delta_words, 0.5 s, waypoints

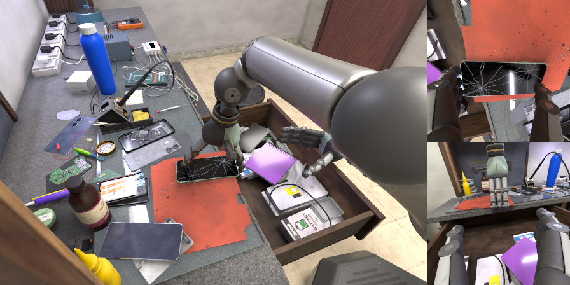R 242 483 458, -98 9 -18, -18 0 98, 126, tips 0 -75 146, 23 74 147, 0 74 147, -23 74 147. L 10 485 422, -15 99 -1, -98 -15 -16, 126, tips 0 75 145, 23 -75 146, 0 -74 147, -23 -74 147. Camera 514, 2 70 72, 100 -2 0

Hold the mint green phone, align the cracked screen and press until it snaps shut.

R right 0t500499500i500500500m500500500r500500500 L left 14 near 2 tipaway 0t500501500i500500501m500500500r500500500
